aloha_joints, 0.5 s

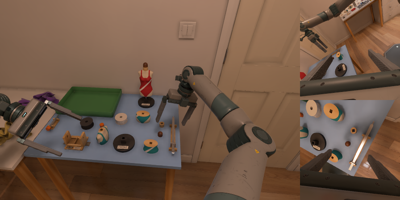R joints 73 49 -60 72 -89 98 21, 686 -400 115, -2 29 -96, -1 -96 -29, 128. L joints 52 25 -29 103 -74 89 -63, 545 16 242, -24 -85 -46, -84 42 -34, 128. Torso joints 609. Base. Camera 81 -215 719, 79 -11 -60, -14 -99 -1
[0.902, 0.434, -0.510, 1.802, -1.296, 1.553, -1.095, 1.00, 1.281, 0.861, -1.056, 1.248, -1.555, 1.704, 0.362, 1.00, 0.609, 0.000, 0.000, 0.000]

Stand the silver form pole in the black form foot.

[0.900, 0.434, -0.510, 1.802, -1.297, 1.552, -1.097, 1.00, 1.301, 0.746, -1.076, 1.154, -1.770, 1.895, 0.595, 1.00, 0.610, 0.000, 0.000, 0.000]
